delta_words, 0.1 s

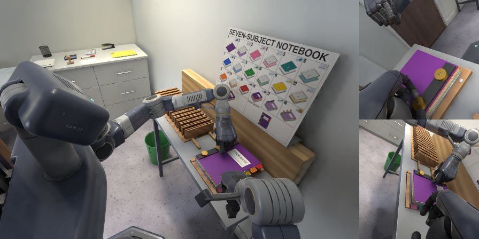R 127 479 264, 0 100 0, -1 0 100, 19, tips 17 24 106, 17 70 108, 6 44 74, -10 41 66, -21 39 60. L 162 550 529, 0 100 0, -8 0 100, 9, tips 17 -29 107, 18 -63 108, 6 -44 63, -10 -41 57, -22 -42 52. Base. Camera 594, 0 60 80, 100 1 0

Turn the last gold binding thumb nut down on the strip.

R right 0 close 1t500500500i500500500m500500500l500500500 L near 1 cw 12 close 9t501489494i503514492m500500500r500499499l500500500 B500500500
